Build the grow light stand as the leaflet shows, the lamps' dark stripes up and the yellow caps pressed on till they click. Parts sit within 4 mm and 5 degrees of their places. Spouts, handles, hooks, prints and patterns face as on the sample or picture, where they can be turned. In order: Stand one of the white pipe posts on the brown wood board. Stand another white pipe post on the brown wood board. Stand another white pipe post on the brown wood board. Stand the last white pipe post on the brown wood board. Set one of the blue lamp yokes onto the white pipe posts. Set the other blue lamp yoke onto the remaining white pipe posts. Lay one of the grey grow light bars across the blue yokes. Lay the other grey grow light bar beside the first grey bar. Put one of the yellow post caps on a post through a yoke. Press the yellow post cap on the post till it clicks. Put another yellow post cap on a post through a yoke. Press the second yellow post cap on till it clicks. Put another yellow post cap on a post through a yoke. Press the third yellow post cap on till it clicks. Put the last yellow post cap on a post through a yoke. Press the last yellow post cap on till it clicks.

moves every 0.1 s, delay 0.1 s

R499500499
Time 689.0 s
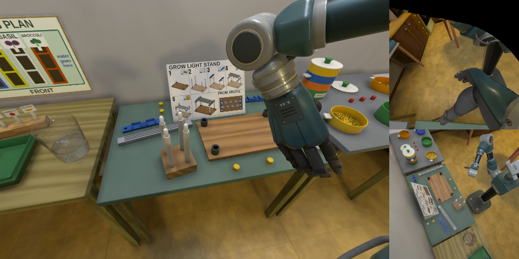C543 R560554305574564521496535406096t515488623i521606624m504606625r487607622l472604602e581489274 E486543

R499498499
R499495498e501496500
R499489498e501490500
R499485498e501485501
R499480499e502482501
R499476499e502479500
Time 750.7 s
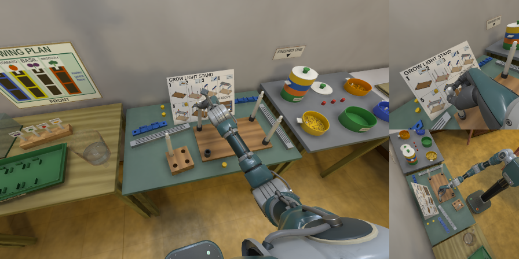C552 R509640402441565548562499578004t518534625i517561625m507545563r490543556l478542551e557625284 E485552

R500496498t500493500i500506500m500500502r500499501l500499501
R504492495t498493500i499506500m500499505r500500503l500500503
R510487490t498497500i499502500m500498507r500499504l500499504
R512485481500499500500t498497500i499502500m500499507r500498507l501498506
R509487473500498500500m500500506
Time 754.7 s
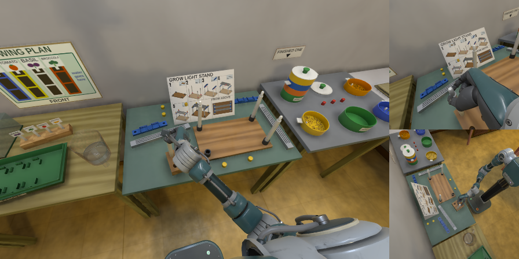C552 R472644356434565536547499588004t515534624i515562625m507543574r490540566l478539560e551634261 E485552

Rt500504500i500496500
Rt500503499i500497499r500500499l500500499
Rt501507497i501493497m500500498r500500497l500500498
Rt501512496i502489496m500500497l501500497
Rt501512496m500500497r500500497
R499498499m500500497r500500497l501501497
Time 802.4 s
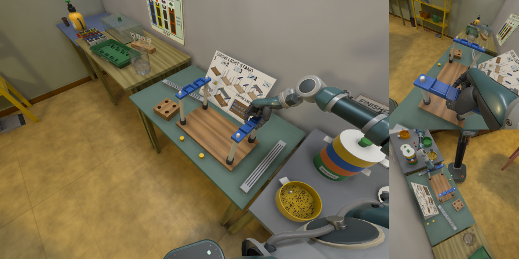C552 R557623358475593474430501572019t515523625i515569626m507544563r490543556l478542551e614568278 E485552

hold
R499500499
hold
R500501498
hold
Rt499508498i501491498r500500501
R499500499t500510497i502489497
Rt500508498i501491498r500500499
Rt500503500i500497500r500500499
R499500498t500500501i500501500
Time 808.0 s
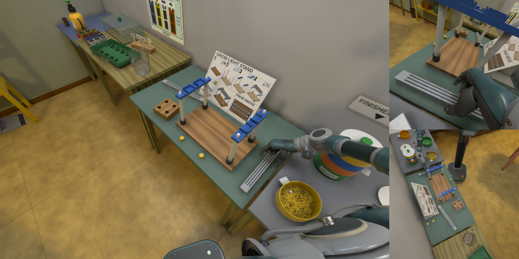C552 R583667340478595479430500571033t515514625i515580626m507544574r490540566l479539560e615571273 E485552

R499517499t500503500i500497500
R499514499t501509499i501491499m500500498r500500498l500500498
R499512499t500501500i500498500m499500500r500499500l500501500
R499507499i500502500r500500501l500500501
Rm500500501r500500501l500500501
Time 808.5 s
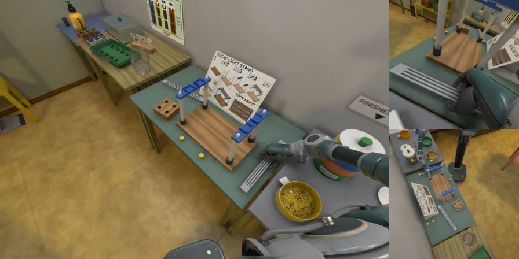C552 R583676340478595479430500571023t516520624i515572625m506544574r490540565l479539559e613577274 E485552

hold
Rt500503500i500497500
Rt500506500i500495500
Rt500506500i500495500
Rt500505500i500495500
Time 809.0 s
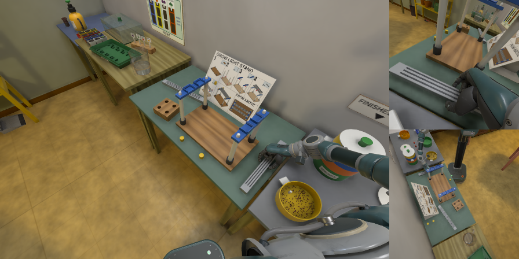C552 R583676340478595479430500571022t515522625i515573625m506544574r490540566l478539560e613577274 E485552

Rt500505500i500495500
Rt500503499i500496499
Rt500510498i501490498m500500498r500500498l501500498
Rt501516496i502484496m500500497r500500497
R500498499t501517495i502484495m500500497r500500497l501500497
R500494499t501519495i502483495m500500497r500500497
R499489499m500500497r500500497l501500497
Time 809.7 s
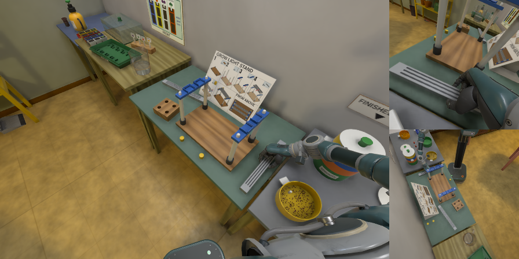C552 R583676340478595479430500571017t515525624i515570625m506544571r490540563l479539557e613576274 E485552

R499482499m500500497r500500497
R499477499m500500497r500500497l500500498
R500476499m500500497r500500497l500500498
R499480499
R499488499t502518496m500500497r500501498l500501498
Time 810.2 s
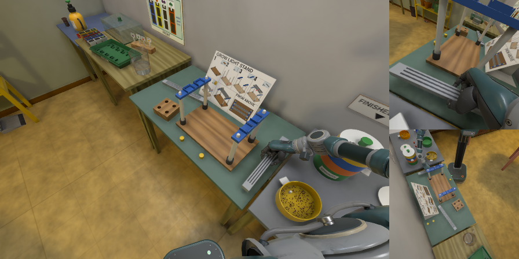C552 R583666340479595479430500571017t515525624i515570625m507544566r490540559l479539554e616568272 E485552

hold
hold
Rt502518495m500501498r499501499l500501499
R499497499
R500489502
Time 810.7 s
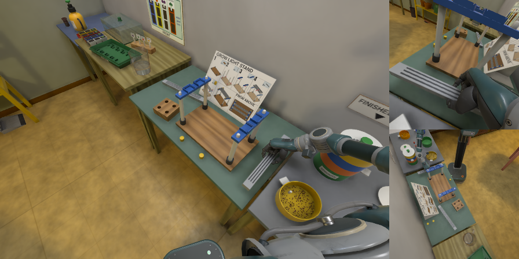C552 R583664340479595479430500571018t515525624i515570625m507545563r490541557l478541552e616567272 E485552

R502479506501501500500r500501499l500501499
R504466510
R504456512500501500500
R504450514500501500500
R503450514500502500500
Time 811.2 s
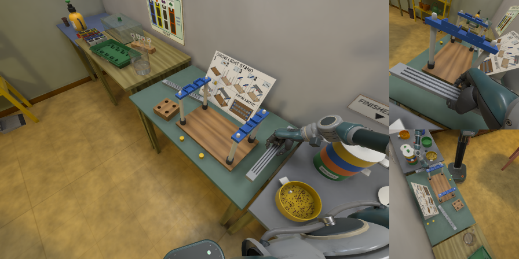C552 R585647346478596480431500572018t515525624i515570625m507545562r490542556l478542551e617558271 E485552

R501450514500503500500
R500450515500504500500
R498450515500505500500
R496450515500505500500
R493450516500507500500
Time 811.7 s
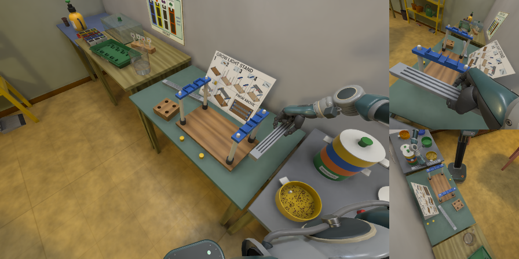C552 R585622353477596481436500577018t515525624i515570625m507545562r490542556l478542551e618548269 E485552

R490451516500509500500
R487452516500511500500
R483453517500513501500
R479457518500516501500
R475461518500518501500
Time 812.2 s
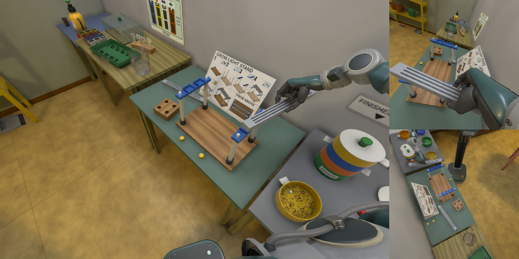C552 R578598363473595486454500589018t515525624i515570625m507545562r490542556l478542551e618546269 E485552

R473467517500519500500
R472473515500519500500
R472479514500519500500e494526518
R473483514499520501500e491525521
R473487514500520501500
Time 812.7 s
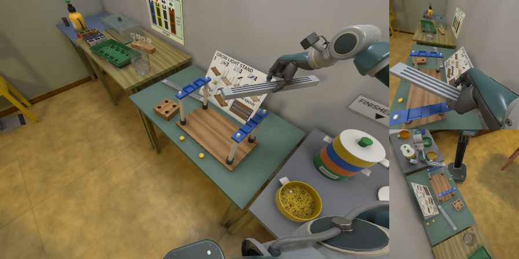C552 R565585372470595495487501599018t515525624i515570625m507545562r490542556l478542551e616558276 E485552

R474492513500520500500
R474496512500520500500
R474498512500520500500
R475501512500520500500
R476503512500520500500
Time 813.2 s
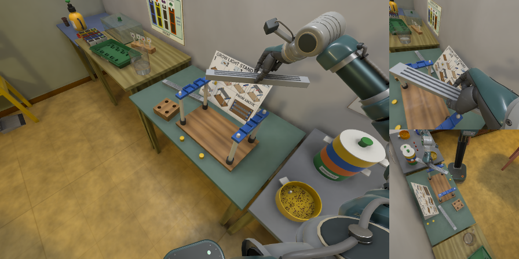C552 R553583379470595506523501597018t515525624i515570625m507545562r490542556l478542551e607569289 E485552

R476506512500520500500
R477509512500520499500
R478514513499519499500
R478519513499519500500
R479526513500519500500
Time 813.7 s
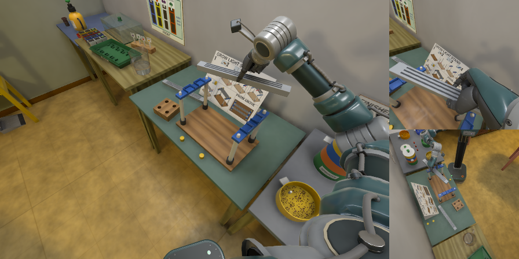C552 R542590387474595515555502584018t515525624i515570625m507545562r490542556l478542551e594577303 E485552

R482534512500519500500
R486541510500515499500
R490543507500511499500e485517503
R494536503500506500500e493512499
R498525500500503500500
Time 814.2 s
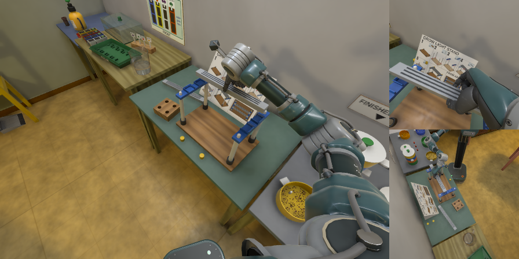C552 R536609393479595521573502568018t515525624i515570625m507545562r490542556l478542551e584586307 E485552

R499512498
hold
R499499499
hold
hold
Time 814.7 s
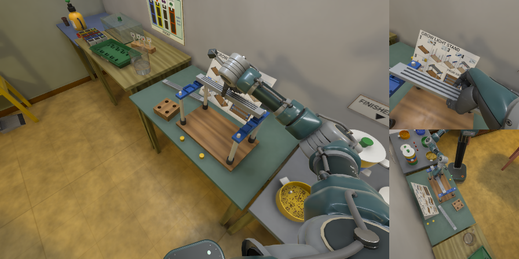C552 R536613393479595521574502568018t515525624i515570625m507545562r490542556l478542551e584587307 E485552

hold
R499502498t503518495i502483496r500501500
R499505498500500501500
R499508498
R499507499
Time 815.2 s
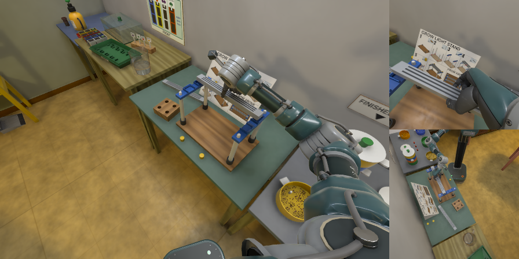C552 R536615393478595521574502568017t516525624i514570625m507545562r490543556l478542551e584588306 E485552

R499508499
R499509498
R499509498
Rt500517496
hold
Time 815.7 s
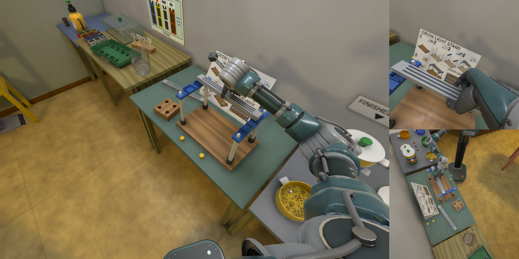C552 R536616394478595522574502568017t517526624i515570625m507545562r490543556l478542551e584589307 E485552

hold
hold
R499503498
R499498498
R498493498
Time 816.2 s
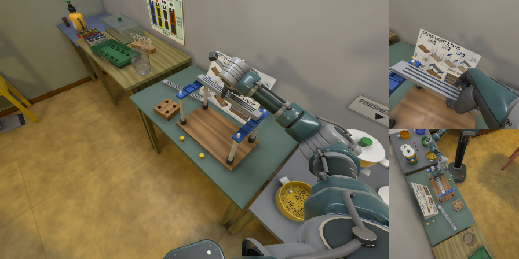C552 R536615393478595521574502568018t516525624i515570625m507545562r490543556l478542551e584588306 E485552

R498489498t499518495
hold
R499494498
hold
hold
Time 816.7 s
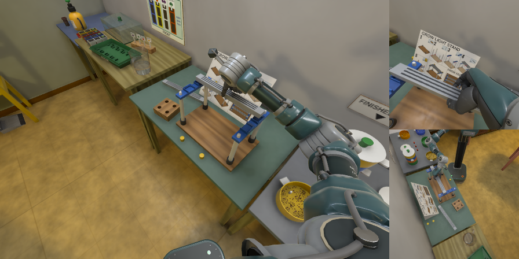C552 R536612393478595521574502568017t514526624i514570625m507545562r490543556l478542551e583587307 E485552

hold
R499499498
hold
hold
R500503498502500500500
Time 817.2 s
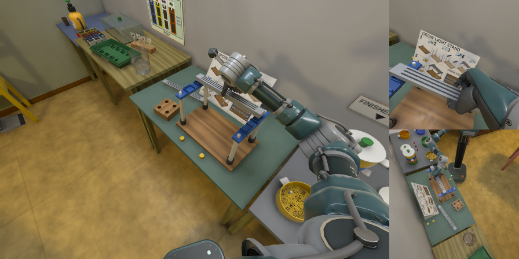C552 R536612393478595521574502568017t514526624i514570625m507545562r490543556l478542551e583588306 E485552

R499507497
R499509497
R499508498501500500500
R499508499
R499508499
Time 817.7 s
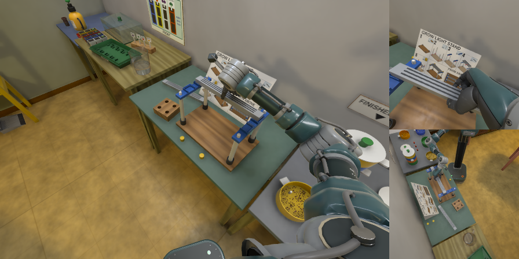C552 R535617393478595523574501568017t514526624i514570625m507545562r490543556l478542551e584589305 E485552

hold
hold
hold
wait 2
R500501498t501509498i502491498
Rt499500500i500499500
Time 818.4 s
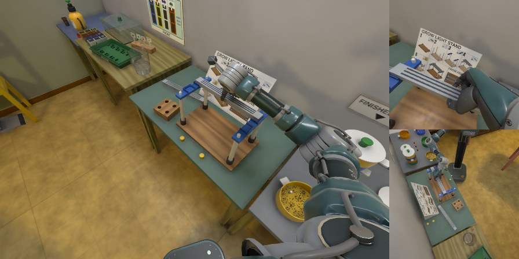C552 R536618393478595523574501568018t514525624i515570625m507545562r490543556l478542551e584590305 E485552

Rt500499500i500501500
R499501499t500499500i500502500
Rt500498500i500502500
Rt500498500i500503500
Rt500493500i500505500m500499504r500500503l500499503
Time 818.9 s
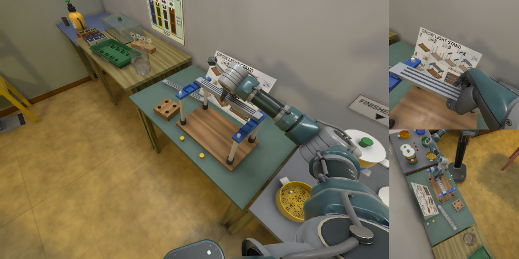C552 R536619393478595523574501568022t514522625i515574625m507545562r490543556l478542551e584590304 E485552

Rt500494500i500503500m500498507r500499504
Rm500498508r500498507l501498506
Rt501499500m500500506l500499503
Rm500501505r500501503l500500503
R499498499r500500502l500500502
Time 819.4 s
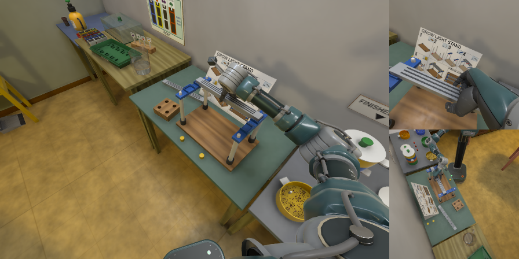C552 R536619393478595523574501568028t515517624i515577625m507543572r490541563l478540556e584590304 E485552

Rr500500502
R499498499
R500495498l501500501
R500489498r500499501
R500483499
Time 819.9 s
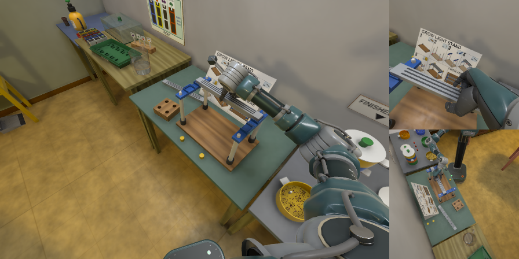C552 R536616392478595523574501568028t515517624i515577625m507544574r490541565l479540558e584590305 E485552

R499478499l500499501e500490506
R504471499500498500500t500495500i500505500e506486503
R513463498501494500500t500494500e514483498
R523458500502490501500e523480492
R531457502502487502500
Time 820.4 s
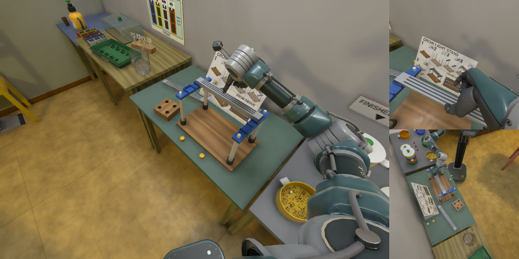C552 R541601392476594522568500573036t515512625i515581626m507544574r490540566l479539559e589582305 E485552

R534463506502486502500
R533474508502487502500
R526487508502490501500
R515499505502493501500
R505505501
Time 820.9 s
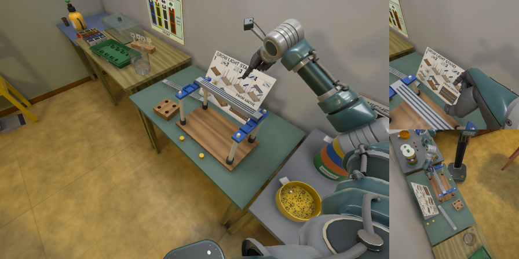C552 R555590396469593519552500585037t515511624i515582625m507544574r490540566l479539559e598575299 E485552

R501504499
R499500499500500500500
hold
hold
B501501499
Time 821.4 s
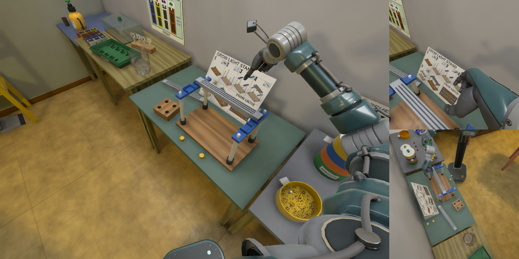C552 R555591396468593519551500586037t515511624i515582625m507544574r490540566l479539559e599576298 E485552

B503503498
R499499498 B507507496
B510511494
B514516492
B517519490
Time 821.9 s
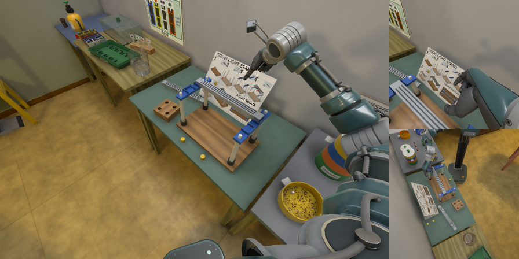C552 R555591396468593519551500586037t515511624i515582625m507544574r490540566l479539559e598576298 E485552

B521523488
B524525486
B528529484
B531532483
B534536481
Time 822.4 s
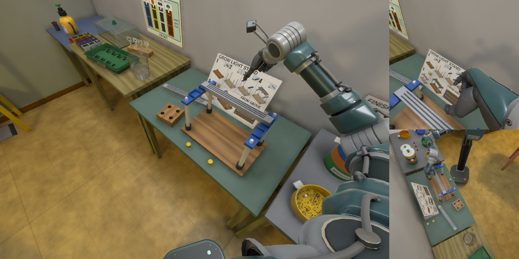C552 R555591396468593519551500586037t515511624i515582625m507544574r490540566l479539559e598576299 E485552

B536538479
B539541477
B541543476
B544546475
B546547474
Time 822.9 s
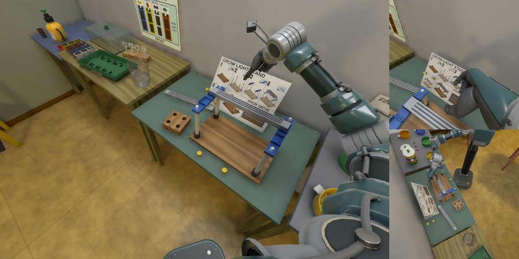C552 R555591396468593519551500586037t515511624i515582625m507544574r490540566l479539559e598576298 E485552

B548550472
B550551471
B551553470
B552554470
B553555470
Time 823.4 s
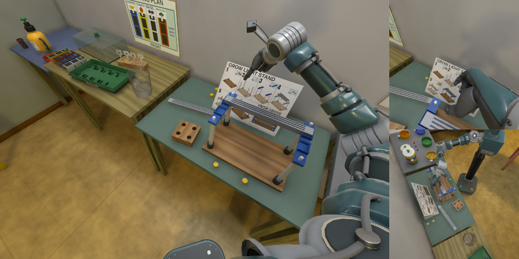C552 R555591396468593519551500586037t515511624i515582625m507544574r490540566l479539559e599576298 E485552

B554556469
B555556469
B555557468
B555557469
B555557469
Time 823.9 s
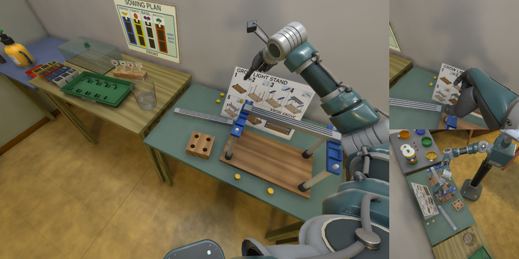C552 R555591396468593519551500586037t515511624i515582625m507544574r490540566l479539559e599576298 E485552

B555556469
B554555469
B552554470
B551553471
B550551471
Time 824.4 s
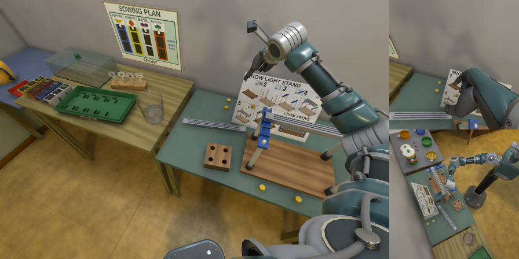C552 R555591396468593519551500586037t515511624i515582625m507544574r490540566l479539559e599576298 E485552

B548550472
B546548473
B544546475
B542543476
B539541477
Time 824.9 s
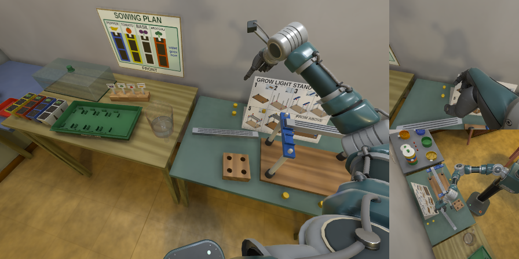C552 R555591396468593519551500586037t515511624i515582625m507544574r490540566l479539559e599576298 E485552

B537539479
B534536480
B531532482
B527529484
B524526486
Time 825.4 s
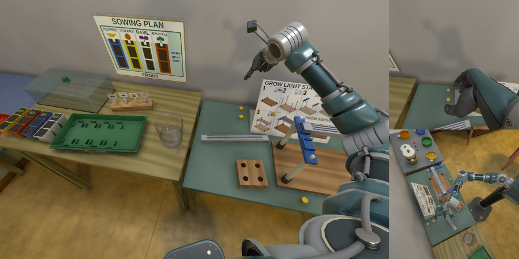C552 R555591396468593519551500586037t515511624i515582625m507544574r490540566l479539559e600575298 E485552

B521523488
B518519490
B514515492
B510511494
B507507495
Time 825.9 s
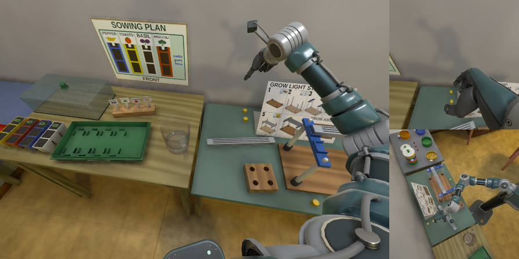C552 R556591396468593519551500586037t515511624i515582625m507544574r490540566l479539559e600575298 E485552

B504504498
hold
hold
hold
hold
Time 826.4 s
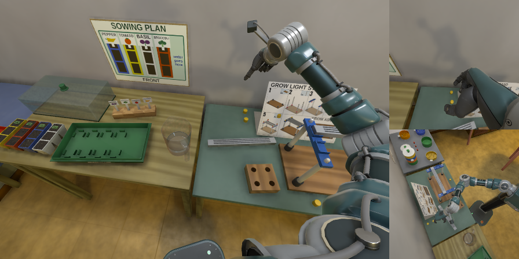C552 R555591396468593519551500586037t515511624i515582625m507544574r490540566l479539559e599576298 E485552

Re495508502
Re489519503
Re483528504
R499499499e480530504
Re476530505
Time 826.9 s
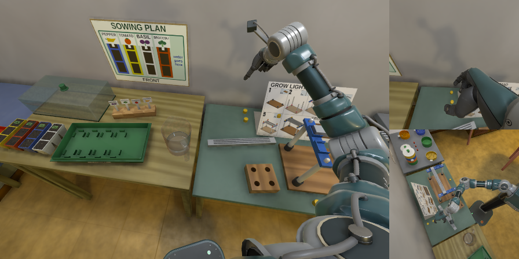C552 R555591396468593519551500586037t515511624i515582625m507544574r490540566l479539559e593585300 E485552

Re474529505
R500499499e471528506
Re468526507
Re466523507
Re466520506
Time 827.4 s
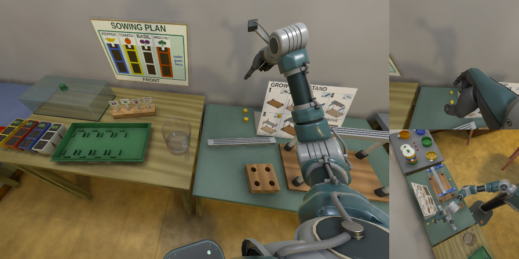C552 R555591396468593519551500586037t515511624i515582625m507544574r490540566l479539559e578599303 E485552

R499499498e477512504
Re490505502
R500499498501501499500
R500499499
hold
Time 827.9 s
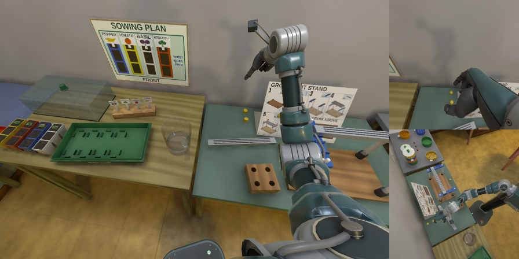C552 R555591396468593520552500586037t515511624i515582625m507544574r490540566l479539559e572602304 E485552

R499501498500499500500
R501509494500496501500
R504520488501493502500
R507533483502488503500
R509543478502484504500
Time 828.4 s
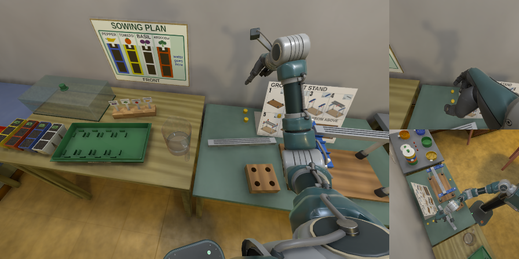C552 R557599392464592517543500590037t515511624i515582625m507544574r490540566l479539559e575607297 E485552

R510549477502482505500
R510551477501482505500
R508553478501483504500
R505554479501485504500
R503554480501488503500
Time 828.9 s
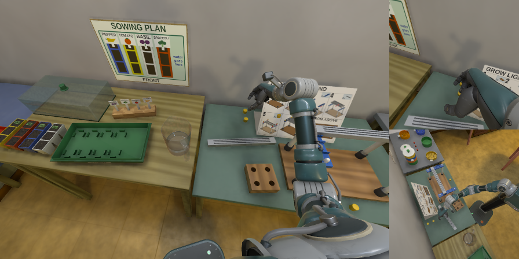C552 R561626381453588506513500599037t515511624i515582625m507544574r490540566l479539559e579618278 E485552

R502554482500491502500
R502555483500494502500
R501555485500496501500
R500554486500497501500
R500548488500497500500
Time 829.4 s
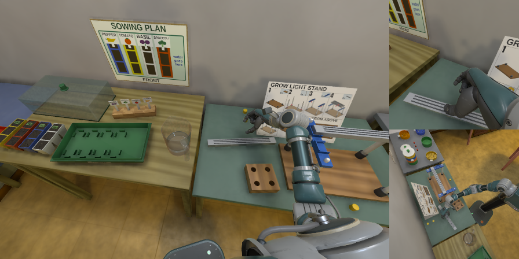C552 R562654374450587501502500600037t515511624i515582625m507544574r490540566l479539559e577624267 E485552

R500537491500496501500
R500524495500496501500
R500512497500497500500
hold
hold
